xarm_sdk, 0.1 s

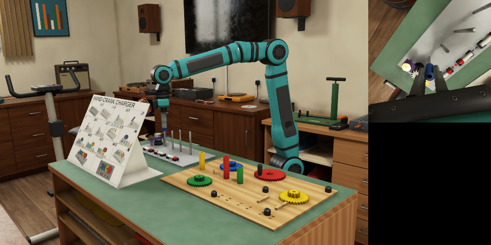R 663 -213 112, 0 0 -100, 50 86 0, 18. Camera 1467 1043 446, -58 -79 -22, -80 60 -4
arm.set_servo_cartesian([662.6, -213.1, 111.7, -179.9, 0.1, 149.9])
arm.set_gripper_position(142)

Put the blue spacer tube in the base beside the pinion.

arm.set_servo_cartesian([661.8, -212.8, 105.3, -179.9, 0.1, 149.9])
arm.set_gripper_position(4)
